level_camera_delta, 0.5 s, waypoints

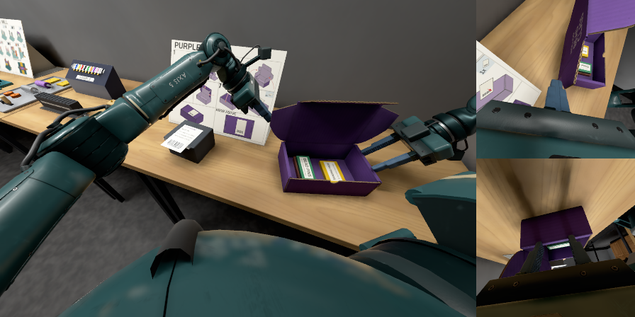R 365 318 290, -65 76 4, -6 0 -100, 49. L 88 255 397, 67 74 -4, -6 0 -100, 0. Base. Head -16 48. Camera 399, 0 74 68, 100 0 0

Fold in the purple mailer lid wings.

R500514500499500497501 L519505450498500471501 B500500500
